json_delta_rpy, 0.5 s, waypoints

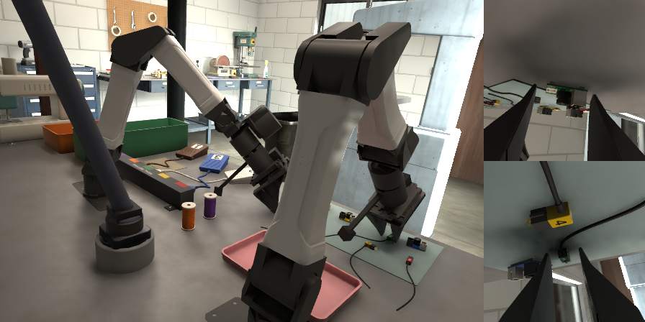R 473 -273 14, 62 -6 -78, 9 100 -1, 30. L 377 -20 13, 45 -53 -72, 77 64 1, 56. Camera -216 -507 367, 66 68 -31, 73 -67 8

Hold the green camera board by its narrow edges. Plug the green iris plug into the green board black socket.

{"right": {"position": {"x": 0.0, "y": 0.7, "z": -0.8}, "rotation": {"roll": 0.2, "pitch": 0.0, "yaw": 0.3}, "grip": 0.19}, "left": {"position": {"x": 0.0, "y": -1.3, "z": -2.1}, "rotation": {"roll": -0.3, "pitch": 0.1, "yaw": -0.2}, "grip": 0.51}}
